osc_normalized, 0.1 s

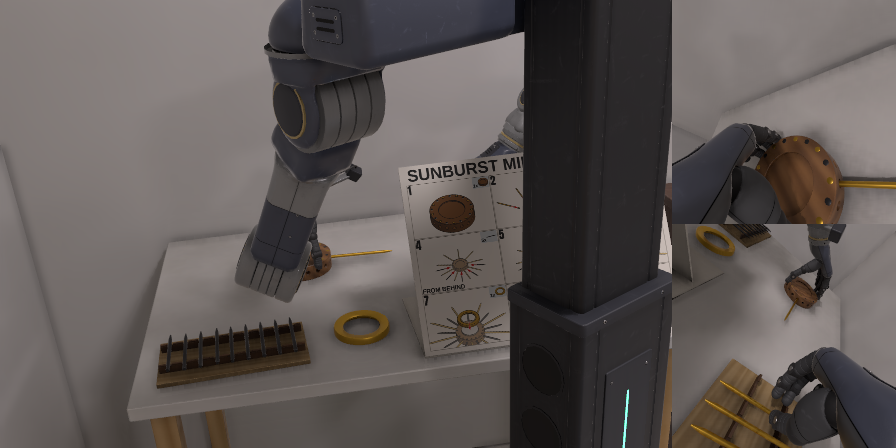R 428 -344 860, 0 0 -100, 46 89 0, 11, tips 15 34 125, 24 59 125, 6 59 125, -10 40 66, -21 39 59. L 572 12 830, 0 0 -100, -100 -1 0, 96, tips 16 17 120, 21 -112 121, 4 -111 123, -13 -106 122, -28 -102 103. Base. Camera -626 634 1479, 79 -47 -40, -54 -84 -9

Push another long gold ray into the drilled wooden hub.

[-0.002, 0.003, -0.045, 0.000, 0.000, 0.000, 0.78, 0.000, 0.000, 0.000, 0.000, 0.000, 0.000, 0.000, 0.000, 0.000, 0.000, 0.000, 0.000, 0.000, 0.000, 0.000, 0.000, 0.000, 0.000, 0.000, 0.000, 0.000, -1.00, 0.000, 0.000, 0.000, 0.000, 0.000, 0.000, 0.000, 0.000, 0.000, 0.000, 0.000, 0.000, 0.000, 0.000, 0.000, 0.000, 0.000, 0.000]
